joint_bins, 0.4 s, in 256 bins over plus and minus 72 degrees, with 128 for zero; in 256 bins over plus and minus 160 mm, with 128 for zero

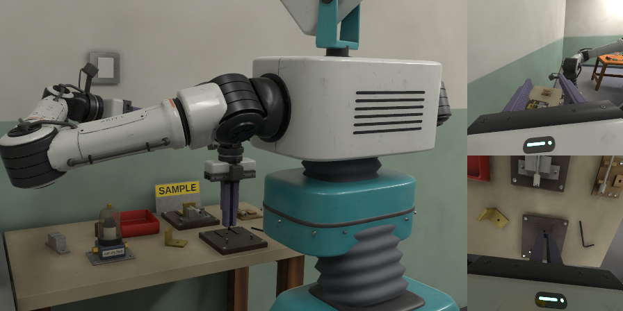R joints 68 9 -78 89 -112 98 -100, 428 13 849, 0 0 -100, -6 -100 0, 9. L joints 46 69 -38 99 -32 57 -63, 495 192 1124, 26 -95 -17, -96 -27 10, 72. Torso joints 361. Base. Camera -609 636 1249, 84 -51 -18, -52 -86 2

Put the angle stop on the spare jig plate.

128 128 128 128 128 128 128 0 154 114 110 122 91 164 127 144 128 128 128 128
